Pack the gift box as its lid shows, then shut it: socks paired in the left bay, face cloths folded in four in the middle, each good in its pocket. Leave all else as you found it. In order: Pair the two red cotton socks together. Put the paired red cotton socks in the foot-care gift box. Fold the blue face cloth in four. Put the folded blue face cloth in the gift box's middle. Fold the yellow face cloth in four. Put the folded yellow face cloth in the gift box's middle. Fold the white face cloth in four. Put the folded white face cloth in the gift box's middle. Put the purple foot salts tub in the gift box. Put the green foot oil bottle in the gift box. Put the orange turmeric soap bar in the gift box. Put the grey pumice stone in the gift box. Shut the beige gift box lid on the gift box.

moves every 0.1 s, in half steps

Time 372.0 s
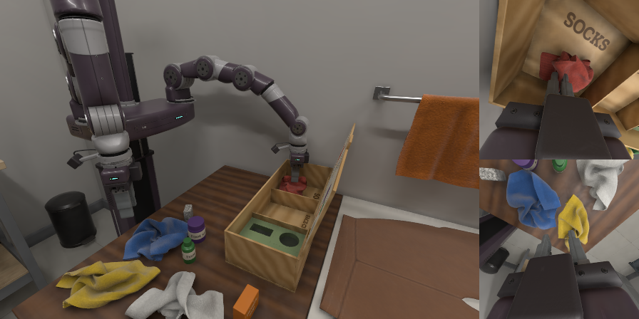C523 R427581370500600500526500403036e418456383 L553611460500600502484502401008e503510481

L500522522500490500500
L500518518500492500500
L498512514500494500500
hold
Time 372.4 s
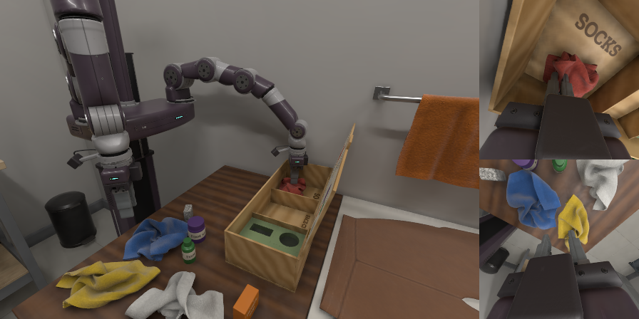C523 R427581370500600500526500403036e418456383 L554615463500600502489502401008e504513482

hold
hold
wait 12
L499498503500502500500
L502498504502506499500
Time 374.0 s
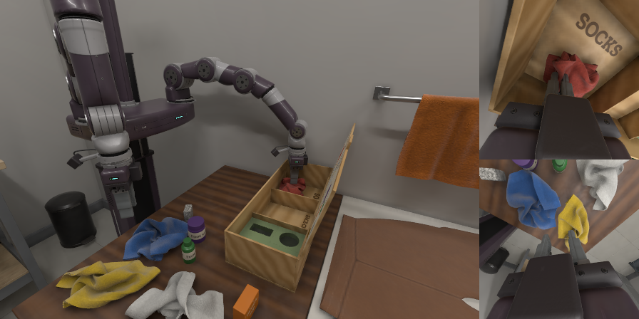C523 R427581370500600500526500403036e418456383 L554615463500600502489502401008e504513483

L503498505502512499500
L501498506502516499500
L501498506502516499500
L503498505502516499500
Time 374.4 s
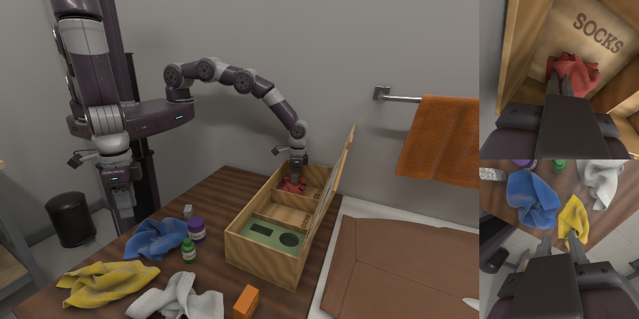C523 R427581370500600500526500403036e418456383 L555615464501600503479503402008e504513483

L503498505502516499500
L503498505504516498500
L503498505502514499500
L500498504502510499500
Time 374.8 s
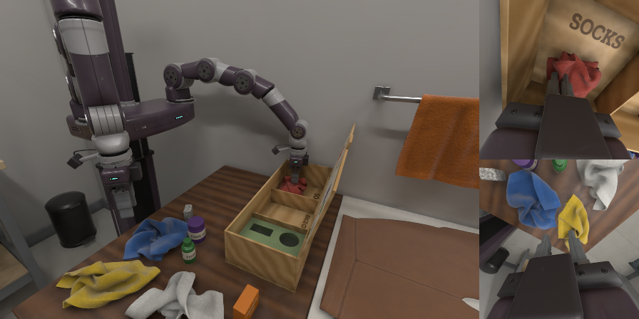C523 R427581370500600500526500403036e418456383 L555615465502600504468505405008e504514483

hold
hold
hold
L499500503500500500508
